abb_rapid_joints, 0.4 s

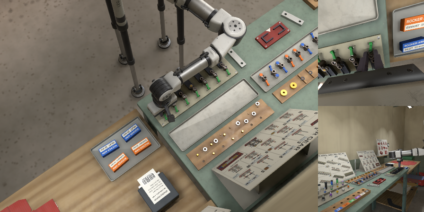R joints -35 81 90 112 -82 -94 -90, 665 -170 887, -1 0 -100, 23 -97 0, 16. Torso joints 669. Base. Camera 1161 -326 2236, -36 10 -93, 40 92 -5
MoveAbsJ [-34.6,81.0,89.7,112.1,-82.3,-93.6,-90.3], vmax, fine, tool0;
g_MoveTo 16.4;
Set_torso [668.6];
Set_base [0.0,0.0,0.0];

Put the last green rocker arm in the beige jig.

MoveAbsJ [-34.6,81.0,89.6,112.1,-82.3,-93.7,-90.3], vmax, fine, tool0;
g_MoveTo 27.5;
